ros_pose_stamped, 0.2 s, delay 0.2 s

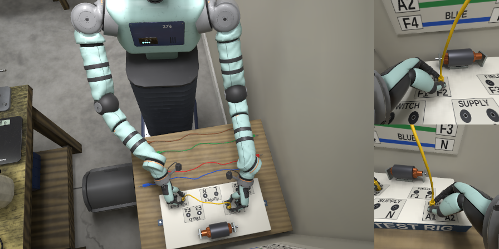R 621 57 921, 15 61 -78, 97 -23 1, 2, tips 15 30 105, 14 52 106, 5 38 53. L 662 250 920, 30 -57 -76, -89 -45 -1, 2, tips 16 -29 104, 14 -51 106, 5 -37 53. Base. Camera 715 54 2032, -35 4 -94, 6 100 2
right_pose: {position: {x: 0.6214, y: 0.0574, z: 0.9211}, orientation: {x: -0.738, y: -0.585, z: -0.265, w: 0.205}}
right_gripper: {position: 0.0020}
right_thumb: {thumb_x: 0.0154, thumb_y: 0.0304, thumb_z: 0.1046}
right_index: {index_x: 0.0139, index_y: 0.0523, index_z: 0.1060}
right_middle: {middle_x: 0.0054, middle_y: 0.0376, middle_z: 0.0529}
left_pose: {position: {x: 0.6623, y: 0.2497, z: 0.9202}, orientation: {x: 0.798, y: -0.496, z: 0.295, w: 0.174}}
left_gripper: {position: 0.0025}
left_thumb: {thumb_x: 0.0161, thumb_y: -0.0290, thumb_z: 0.1042}
left_index: {index_x: 0.0140, index_y: -0.0509, index_z: 0.1065}
left_middle: {middle_x: 0.0053, middle_y: -0.0374, middle_z: 0.0533}
base: {forward: 0.0000, left: 0.0000, turn_left: 0.000}

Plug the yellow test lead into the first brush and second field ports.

right_pose: {position: {x: 0.6157, y: 0.0400, z: 0.9528}, orientation: {x: -0.740, y: -0.591, z: -0.255, w: 0.197}}
right_gripper: {position: 0.0124}
right_thumb: {thumb_x: 0.0138, thumb_y: 0.0218, thumb_z: 0.1041}
right_index: {index_x: 0.0130, index_y: 0.0578, index_z: 0.1055}
right_middle: {middle_x: 0.0054, middle_y: 0.0366, middle_z: 0.0574}
left_pose: {position: {x: 0.6483, y: 0.2791, z: 0.9609}, orientation: {x: 0.790, y: -0.511, z: 0.312, w: 0.130}}
left_gripper: {position: 0.0128}
left_thumb: {thumb_x: 0.0140, thumb_y: -0.0215, thumb_z: 0.1040}
left_index: {index_x: 0.0131, index_y: -0.0577, index_z: 0.1054}
left_middle: {middle_x: 0.0053, middle_y: -0.0369, middle_z: 0.0573}
base: {forward: 0.0002, left: 0.0000, turn_left: 0.000}
